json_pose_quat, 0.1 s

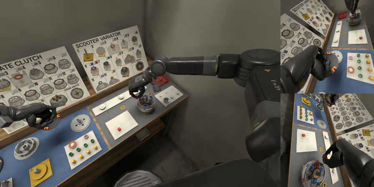R 475 -110 145, 5 -3 -100, 27 96 -1, 2, tips 15 34 124, 16 58 125, 7 44 64, -10 42 57, -21 41 52. L 423 300 157, -13 -18 -97, -82 57 0, 11, tips 16 -29 106, 17 -65 108, 6 -46 62, -10 -43 56, -22 -42 51. Base. Head -15 50. Camera 67 -19 666, 62 -17 -77, -26 -97 0
{"right": {"position": [0.475, -0.110, 0.145], "rotation": [0.026, 0.137, 0.990, -0.010], "gripper": 0.002, "thumb": [0.015, 0.034, 0.124], "index": [0.016, 0.058, 0.125], "middle": [0.007, 0.044, 0.064], "ring": [-0.010, 0.042, 0.057], "little": [-0.021, 0.041, 0.052]}, "left": {"position": [0.423, 0.300, 0.157], "rotation": [0.100, 0.458, -0.882, 0.051], "gripper": 0.011, "thumb": [0.016, -0.029, 0.106], "index": [0.017, -0.065, 0.108], "middle": [0.006, -0.046, 0.062], "ring": [-0.010, -0.043, 0.056], "little": [-0.022, -0.042, 0.051]}, "base": [0.000, 0.000, 0.000], "head": [-0.262, 0.872]}

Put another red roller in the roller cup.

{"right": {"position": [0.495, -0.158, 0.145], "rotation": [0.042, 0.223, 0.974, -0.015], "gripper": 0.000, "thumb": [0.016, 0.044, 0.121], "index": [0.018, 0.048, 0.121], "middle": [0.007, 0.045, 0.063], "little": [-0.021, 0.041, 0.051]}, "left": {"gripper": 0.000, "thumb": [0.016, -0.038, 0.102], "index": [0.019, -0.054, 0.103], "ring": [-0.011, -0.042, 0.056], "little": [-0.021, -0.041, 0.051]}, "head": [-0.262, 0.871]}
